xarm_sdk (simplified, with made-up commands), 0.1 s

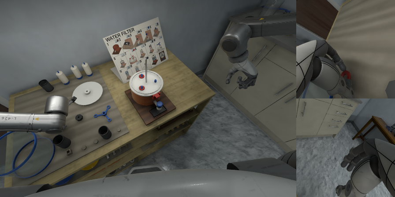R 490 -465 205, 0 0 -100, -51 -86 0, 42, tips 14 22 134, 26 79 135, 7 80 135, -11 44 71. L 430 436 31, -19 6 -98, -31 -95 0, 10, tips 17 -34 123, 18 -73 123, 7 -47 74, -11 -44 66. Base. Head -6 56. Camera 127 -7 670, 56 -6 -83, -10 -100 0
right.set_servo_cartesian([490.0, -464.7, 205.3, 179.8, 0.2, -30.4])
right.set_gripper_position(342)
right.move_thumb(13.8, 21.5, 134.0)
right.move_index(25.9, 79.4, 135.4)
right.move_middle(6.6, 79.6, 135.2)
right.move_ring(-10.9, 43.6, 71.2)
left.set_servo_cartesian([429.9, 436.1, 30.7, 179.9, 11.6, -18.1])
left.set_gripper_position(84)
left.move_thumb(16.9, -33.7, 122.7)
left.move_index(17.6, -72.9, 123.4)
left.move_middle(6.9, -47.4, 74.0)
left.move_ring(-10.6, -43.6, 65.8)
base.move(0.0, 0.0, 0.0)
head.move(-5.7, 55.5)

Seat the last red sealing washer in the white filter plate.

right.set_servo_cartesian([489.9, -464.6, 205.3, 179.8, 0.2, -30.4])
right.set_gripper_position(345)
right.move_thumb(14.3, 21.3, 134.0)
right.move_middle(6.3, 79.9, 135.1)
right.move_ring(-10.9, 43.6, 71.3)
left.set_servo_cartesian([429.7, 436.0, 40.1, 179.9, 11.7, -18.1])
left.set_gripper_position(0)
left.move_thumb(16.9, -36.9, 121.4)
left.move_index(17.7, -69.2, 122.4)
left.move_middle(6.8, -47.4, 72.1)
left.move_ring(-10.6, -44.6, 64.8)
base.move(0.0, 0.1, 0.0)
head.move(-5.7, 55.4)
